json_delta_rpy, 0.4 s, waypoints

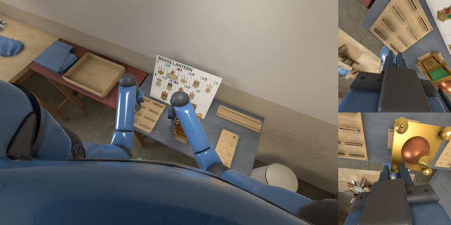R 415 57 193, 0 0 -100, 11 -99 0, 31. L 450 298 189, 0 0 -100, 42 -91 0, 13. Base. Camera 91 16 948, 43 12 -89, 26 -97 0

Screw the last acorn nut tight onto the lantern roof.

{"right": {"position": {"x": 0.4, "y": 0.1, "z": -0.3}, "rotation": {"roll": 0.0, "pitch": 0.0, "yaw": 51.0}}}
